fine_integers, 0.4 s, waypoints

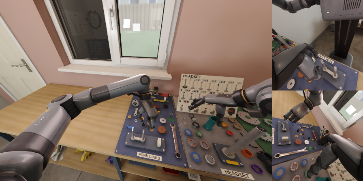R 465 -265 228, 0 1 -100, 75 66 1, 96, tips 17 -13 122, 29 106 123, 6 107 125, -18 107 121. L 426 14 143, -25 24 -94, 59 80 4, 15, tips 17 -24 108, 26 -69 109, 6 -44 75, -13 -40 67. Base. Camera 137 13 568, 81 12 -58, 15 -99 0
46515,-26525,22762,12866,28646,138,9600,1692,-1277,12192,2907,10606,12346,560,10710,12458,-1798,10691,12104,42632,1440,14267,-8727,-26778,-2152,1544,1705,-2446,10762,2598,-6893,10859,560,-4388,7478,-1311,-4027,6661,0,0,0

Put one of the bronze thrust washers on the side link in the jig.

46549,-26504,22749,12869,28647,128,9600,1682,-1267,12194,2905,10594,12350,560,10698,12462,-1797,10677,12109,47912,2071,12207,-2514,-27521,-1385,951,1758,-2617,10767,2574,-6700,10853,560,-4379,7518,-1312,-4025,6721,-4,0,-2
